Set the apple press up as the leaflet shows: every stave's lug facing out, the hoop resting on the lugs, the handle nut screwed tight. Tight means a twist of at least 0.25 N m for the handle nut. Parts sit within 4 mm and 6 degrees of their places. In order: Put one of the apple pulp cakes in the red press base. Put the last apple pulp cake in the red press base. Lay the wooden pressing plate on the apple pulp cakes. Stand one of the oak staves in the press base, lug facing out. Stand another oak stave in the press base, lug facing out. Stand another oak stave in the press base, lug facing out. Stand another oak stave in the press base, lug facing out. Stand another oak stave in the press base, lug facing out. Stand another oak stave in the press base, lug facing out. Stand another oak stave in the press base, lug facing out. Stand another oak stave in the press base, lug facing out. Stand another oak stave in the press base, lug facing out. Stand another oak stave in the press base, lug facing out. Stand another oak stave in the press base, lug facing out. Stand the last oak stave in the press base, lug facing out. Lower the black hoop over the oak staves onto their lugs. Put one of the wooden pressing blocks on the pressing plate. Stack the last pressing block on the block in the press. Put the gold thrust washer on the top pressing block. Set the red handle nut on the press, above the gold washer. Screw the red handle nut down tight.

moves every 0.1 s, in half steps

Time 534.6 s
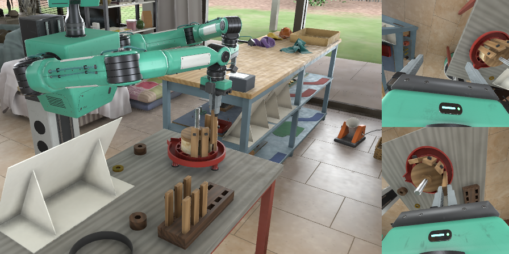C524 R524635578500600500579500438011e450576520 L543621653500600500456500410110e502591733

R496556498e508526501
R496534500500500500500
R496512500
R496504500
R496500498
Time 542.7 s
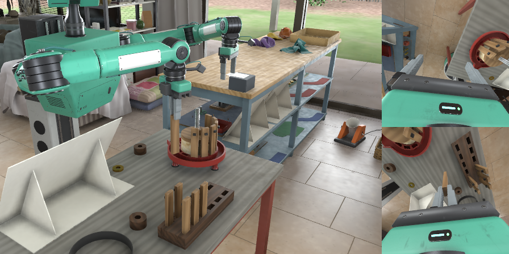C524 R488617532501600500559499419011e409568482 L543621653500600500456500410110e502591733

R492438599500524500500e540452544
R498442600502524501500e544452550
R502446601502524501500e548454556
R508450602500524500500e549456563
R514454604500524500500e553460569
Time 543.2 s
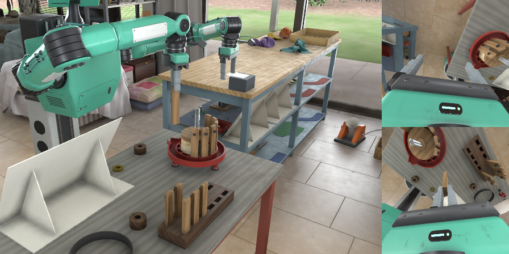C524 R488603559500600500539500408011e420554495 L543621653500600500456500410110e502591733

R520462605500524500500e555466574
R524468604500524500500e554468580
R531476603501524498500e556474588
R540488605501524498500e557484590
R546504601501522498500e558496593
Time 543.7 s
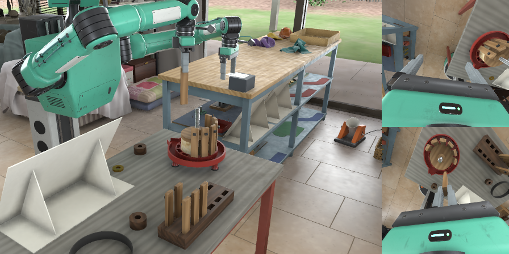C524 R495596584500600500520500402011e435546517 L543621653500600500456500410110e502591733

R549522593501522498500e557506590
R549546583501524498500
R545570568501524498500
R534588547501524498500
R524602530501524498500
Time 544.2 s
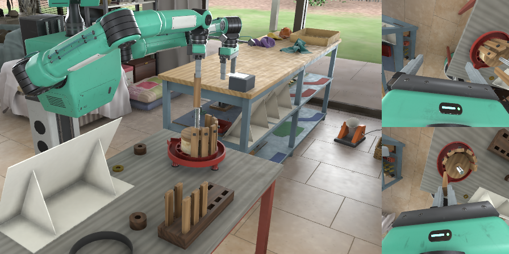C524 R509610608500600500497500400011e448551537 L543621653500600500456500410110e502591732

R513610515501520498500
R503614503500512500500
R496602498500506500500
R496586498
R496560498
